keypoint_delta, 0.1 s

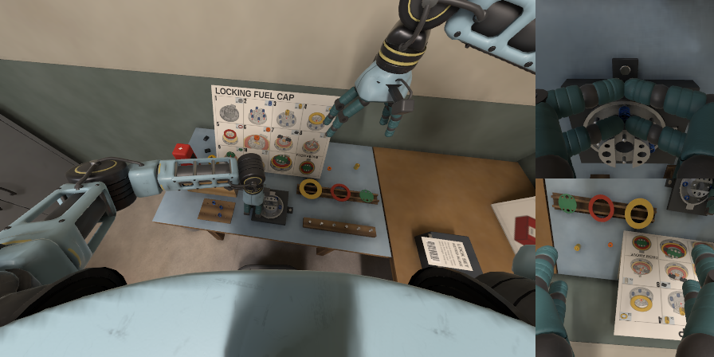R 204 298 308, 0 100 0, -100 0 0, 112, tips 19 -66 131, 19 66 131, -19 66 131, -19 -66 131. L -43 613 249, 0 100 0, 14 0 99, 0, tips 19 6 108, 19 -7 108, -19 -8 110, -19 8 110. Base. Head 0 60. Camera 635, 0 87 50, 100 0 0

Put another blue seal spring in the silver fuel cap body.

R500500500t500500500r500500500 L499502500t500499500i500501499m500502498r500498498 B500500500
